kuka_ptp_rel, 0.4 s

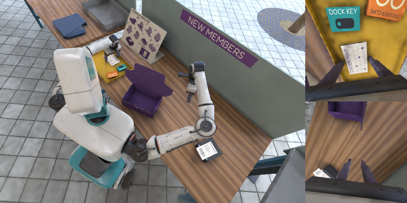R joints 122 46 -107 81 -78 106 -61, 500 -347 193, -1 -18 -98, 100 5 -2, 40. L joints 93 31 -98 48 -104 85 -93, 650 400 20, 12 32 -94, -93 36 0, 101. Torso joints 224. Base. Camera -86 -295 986, 48 16 -86, 47 -88 10

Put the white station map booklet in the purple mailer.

L: PTP_REL {A1 -0.06, A2 -0.04, A3 -0.01, A4 -0.08, A5 -0.01, A6 -0.06, A7 0.00}
L: GRIP(95.0)
